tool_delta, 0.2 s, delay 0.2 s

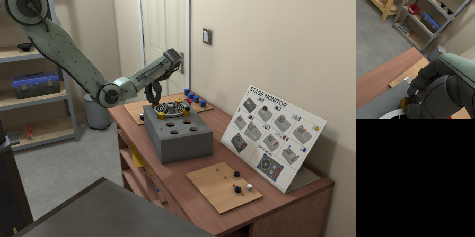R -127 585 1387, 1 100 0, -67 0 75, 15, tips 20 39 148, 31 72 150, 8 73 149, -13 49 77. Base. Camera 747, -1 45 90, 100 2 0

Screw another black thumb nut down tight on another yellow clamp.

R500500499499500552485t503528489i498486495m499487494r500500496 B500500500
